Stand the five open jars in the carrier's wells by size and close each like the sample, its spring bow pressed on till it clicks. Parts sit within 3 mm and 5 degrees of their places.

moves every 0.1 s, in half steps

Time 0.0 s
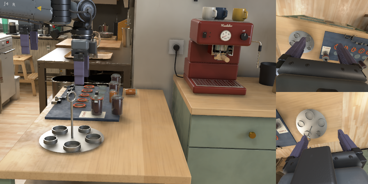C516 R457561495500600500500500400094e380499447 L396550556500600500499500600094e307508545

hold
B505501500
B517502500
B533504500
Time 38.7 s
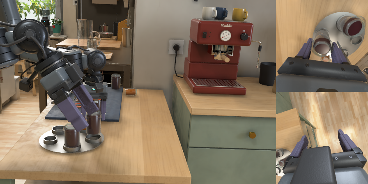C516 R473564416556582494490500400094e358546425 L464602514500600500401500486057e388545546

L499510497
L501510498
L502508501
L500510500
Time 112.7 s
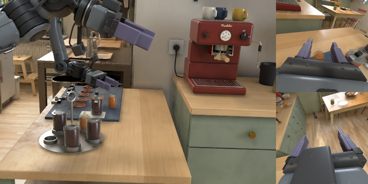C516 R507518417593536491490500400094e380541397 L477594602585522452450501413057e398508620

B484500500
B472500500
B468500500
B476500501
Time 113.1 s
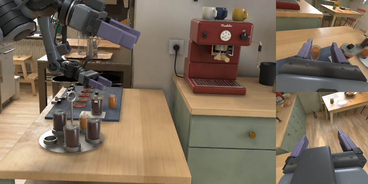C516 R496519416593536491490500400094e370541396 L466594601585523452450501413057e388508620

L506498502500500500500 B490500500
hold
hold
L498500499
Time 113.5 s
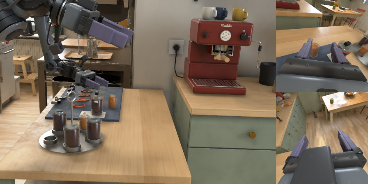C516 R494518416593536491490500400094e368541396 L464594602585523452450501413057e386508620

hold
hold
L503496499501502503500
L503492499503502507500
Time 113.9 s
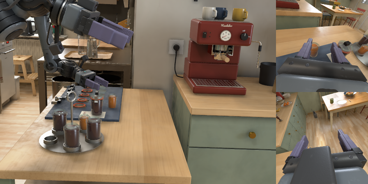C516 R494518416593536491490500400094e368541396 L464594601584523452450500413057e386507621

L504492501508506513500
L507498497512508518500
L509502497514510523500
L509504497516512527500
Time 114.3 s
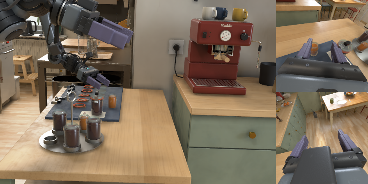C516 R494518416593536491490500400094e368541396 L466593601578538450445501416057e388496626

L510504499519514526500
L507506500519514526511
L507506500520514528500
L508504498520512528500
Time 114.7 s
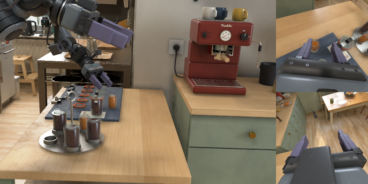C516 R494518416593536491490500400094e368541396 L468595601563560450437500422057e390484630

L508504498521512526500
L507506500521514526500
L508504503522514524500
L509504501522512524500
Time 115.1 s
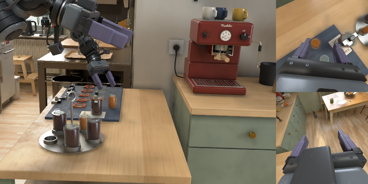C516 R494518416593536491490500400094e368541396 L469595601547575455431500428068e393479630

L506504502522512524500
L506504502524512523500
L508502503526512522500
L509502501526514522500
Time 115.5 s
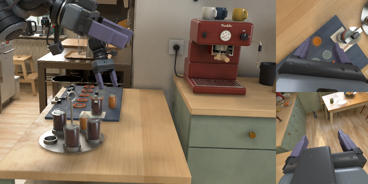C516 R494518416593536491490500400094e368541396 L471596601527591468423500436068e401476628

L509502504525512521500
L509502504525512521500
L509504504527512520500e566490464
L509504504527512517500e565494463
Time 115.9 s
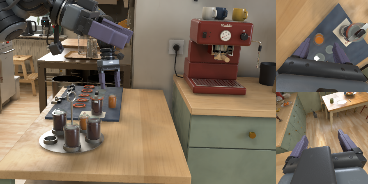C516 R494518416593536491490500400094e368541396 L473597602510598485418500443068e413475622

L509506504523510515500
L505512503520508513500
L504514501513506509500
L502518501507504504500
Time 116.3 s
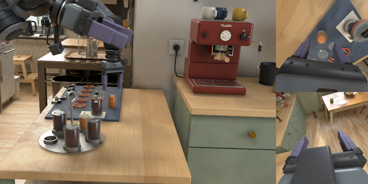C516 R494518416593536491490500400094e368541396 L475598602501600498414500449068e423476615

L499512502503502502500
hold
hold
L500508500
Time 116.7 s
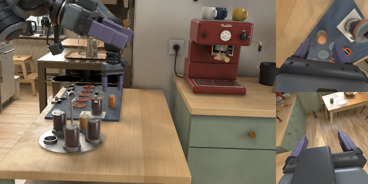C516 R494518416593536491490500400094e368541396 L475600603500600500414500450068e424477614

L500520500
L501534498
L501542498
L500536500
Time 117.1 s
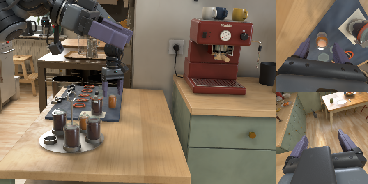C516 R494518416593536491490500400094e368541396 L475607603499600500414500450068e426481611

L500524500
hold
L500502500
L500500500500500500495
hold
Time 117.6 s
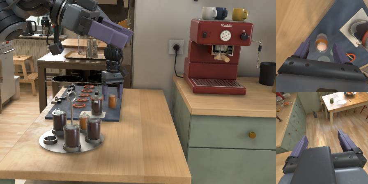C516 R494518416593536491490500400094e368541396 L475610603500600500414500450068e427483610

L500500500
hold
L499500502500500500495
L500500500500500500495
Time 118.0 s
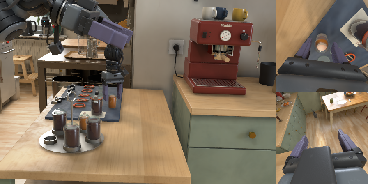C516 R494518416593536491490500400094e368541396 L475610603500600500414500450061e427483610

L500500500500500500495
L500500500500500500495
L500500500500500500495
L500500500500500500495
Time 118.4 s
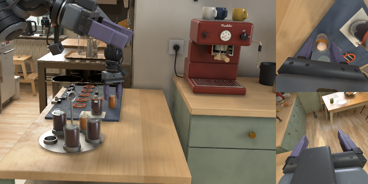C516 R494518416593536491490500400094e368541396 L475610603500600500414500450051e427483610

L500500500500500500495
L500500500500500500495
L500500500500500500495
hold
L500500500500500500495
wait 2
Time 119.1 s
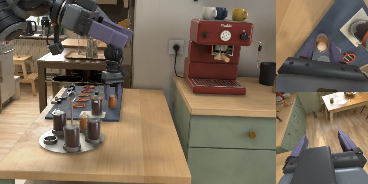C516 R494518416593536491490500400094e368541396 L475610603500600500414500450045e427483610

L500490500
L500474500
L498450499e478476526
L496430495
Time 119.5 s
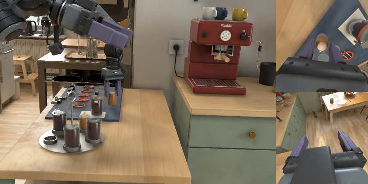C516 R494518416593536491491500400094e368541396 L475604602500600500414500450045e424480613

L485416486
L475410472
L462418459
L453428448
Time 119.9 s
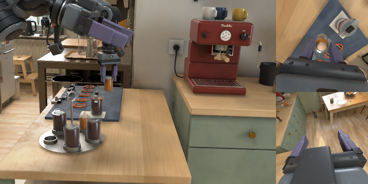C516 R494518417593536491491500400094e368541396 L470588598500600500414500450045e416470621

L446444436
L442458428
L439470425
L439480422
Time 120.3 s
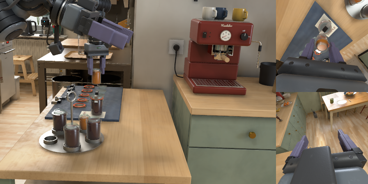C516 R494518416593536491491500400094e368541396 L456575581500600500414500450045e411467624

L438488419500502500500e515498491
L439494417
L442500417
L440506416
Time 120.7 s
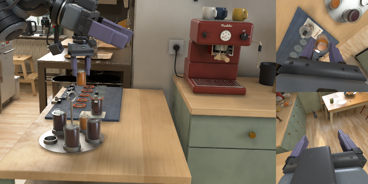C516 R494518416593536491490500400094e368541396 L443574563500600501413501450045e416468621

L443508412
L447510413499502502500
L451514411e568528432
L456518409e571530420
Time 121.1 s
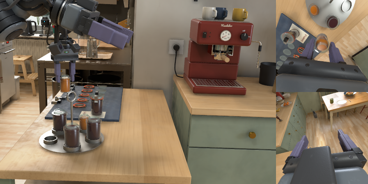C516 R494518416593536491490500400094e368541396 L430577544500600500413500451045e430474609

L465524408
L472530408
L485536406
L497544410
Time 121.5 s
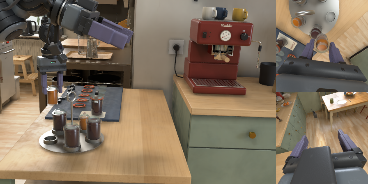C516 R494518416593536491490500400094e368541396 L424583523499600500413500451045e443484588

L506558421
L510570433
L511572454
L510568473498502499500
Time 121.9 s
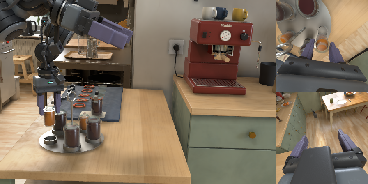C516 R494518416593536491490500400094e368541396 L426598508499600501413499451045e445495572

L507550490
L502530497
L500514500
hold
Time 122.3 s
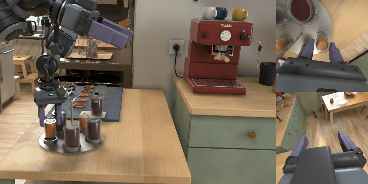C516 R494518416593536491490500400094e368541396 L427606507500600500412500452045e443500570

hold
hold
L502500501
L500504500
L498508499
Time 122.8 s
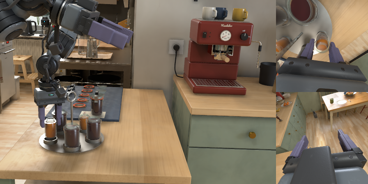C516 R494518416593536491490500400094e368541396 L427606507500600500412500452045e443500570

L498510499
L500510500
L500510500
L500510500
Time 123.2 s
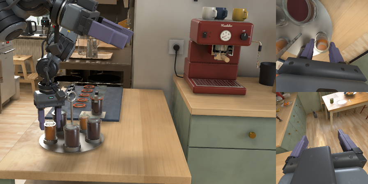C516 R494518416593536491490500400094e368541396 L426609507499600500412500452045e442502569

L500510500e503498492
L502510501e503498492
L503508499e498504496
L500506500
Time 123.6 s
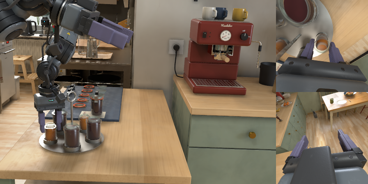C516 R494518416593536491490500400094e368541396 L427611507499600500412500452045e442502568

L498504499
hold
hold
L500500500
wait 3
L500500500500500500512
hold
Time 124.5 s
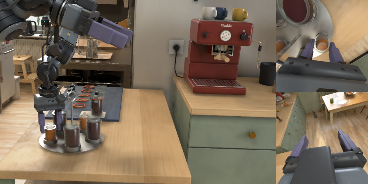C516 R494518416593536491490500400094e368541396 L426612507500600500412500452045e442502568

hold
hold
hold
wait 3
L500490500
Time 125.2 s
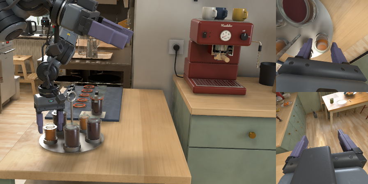C516 R494518416593536491490500400094e368541396 L426612507500600500412500452057e442502568

L499476502
L498456511500496500500
L496440521500492500500
L493434543500486500500
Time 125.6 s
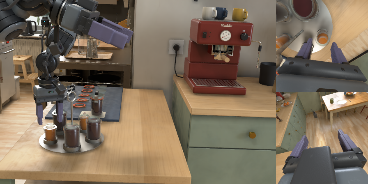C516 R494518416593536491491500400094e368541396 L426602509500600500414500449057e443497572

L493440565502480501513
L500456584502474501500
L511472593500470500500
L520488597500468500500
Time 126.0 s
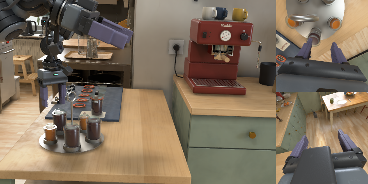C516 R494518416593536491491500400094e368541396 L426592526500600500425500434060e439489591

L527500598500466500500
L529508598502468501500e445472581
L529512598502468501500e445472569
L529518595500468500500e442478563
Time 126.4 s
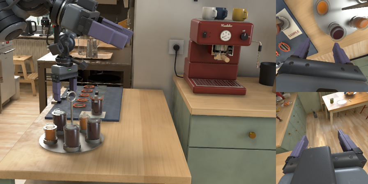C516 R494518416593536491491500400094e368541396 L433593548499600500444500417070e426483610

L523522596500468500500
L519524596500468500500
L516526596500470500500
L512528596501470498500
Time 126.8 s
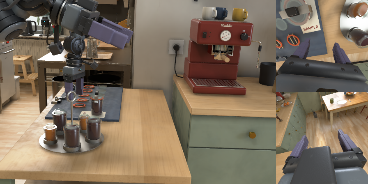C516 R494518416593536491491500400094e368541396 L437598567499600500463499407070e414480621

L507530595501468498500
L502532597500470500500
L497534593500470500500
L494534582500474500500e476498511
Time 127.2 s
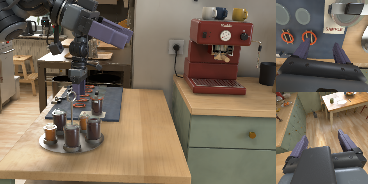C516 R494518417593536491491500400094e368541396 L438606591499600500489500401070e404480626

L493536565500480500500
L497530541501486498500
L495522518
L498512506500498500500
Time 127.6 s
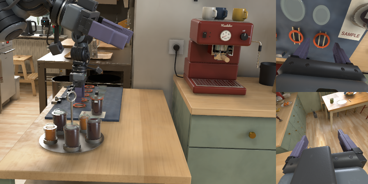C516 R494518416593536491490500400094e367541396 L437612601499600500499500400070e402481626

hold
hold
hold
L498506499
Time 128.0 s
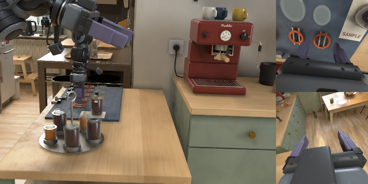C516 R494518416593536491490500400094e367541396 L437613601499600500500500400070e403482626

L498514499
L497522498500498500500
L498528499
L497526501
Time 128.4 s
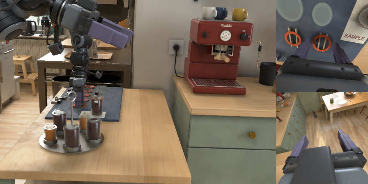C516 R494518416593536491490500400094e367541396 L436618601499600500501500400070e404485625

L498516499
L500506500
L502502501
hold
L500500500500500500460
